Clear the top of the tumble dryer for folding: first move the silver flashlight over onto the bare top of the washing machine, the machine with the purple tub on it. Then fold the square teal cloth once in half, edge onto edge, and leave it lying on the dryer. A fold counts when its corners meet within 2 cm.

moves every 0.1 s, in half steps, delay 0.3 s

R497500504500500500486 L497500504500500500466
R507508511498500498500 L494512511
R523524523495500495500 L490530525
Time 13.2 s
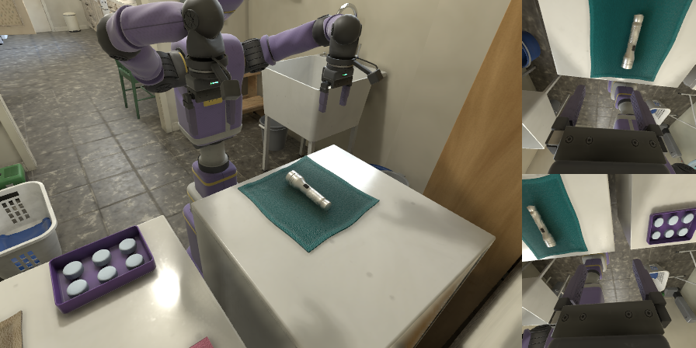C537 R479568375500600501419500441068e431533404 L549581432500600500419500441068e548544488

R539538536489498492500 L487548539500498500500
R550546545487498492500 L483564548500496500500
R557554552485498490500 L480574556
R563558555484498488500 L480580560500498500500
R565560557484498486500e540502504 L479582562500496500500
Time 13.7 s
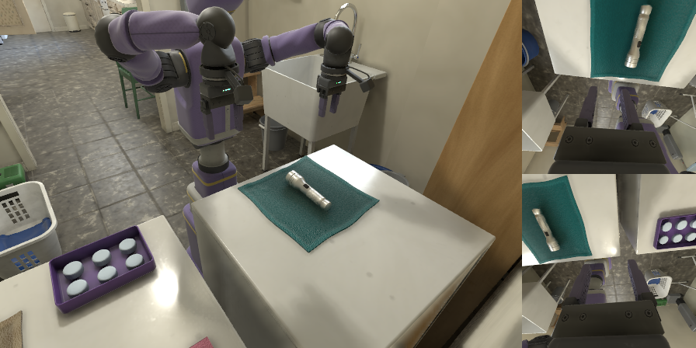C537 R485574380504600495420500441054e431534403 L547590438500600500420500440034e550547493

R565562557486498486500e552502507 L477582561500496502500
R565562557486498486500e561504511 L478578557500496502500
R567562558484498486500 L478574554
R565562557484498486500 L481564548502498500500
R565560557486498486500 L484552540
